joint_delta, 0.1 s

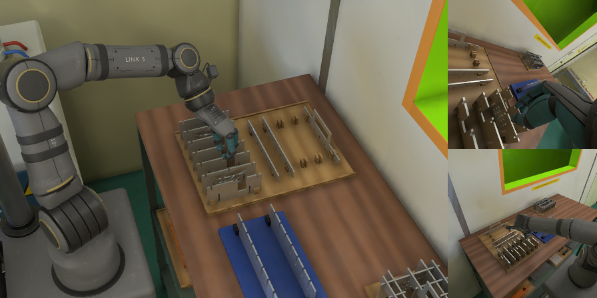R joints 65 -27 88 114 -12 65 93, 391 108 119, 2 -2 -100, 43 -90 3, 11, tips 12 27 105, 18 51 106, 3 50 105. Torso joints 492. Base. Camera 116 -702 1015, 22 65 -72, 95 -32 0

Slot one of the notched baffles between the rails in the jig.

R695388684309633674609500t500500500i500500500m500500500
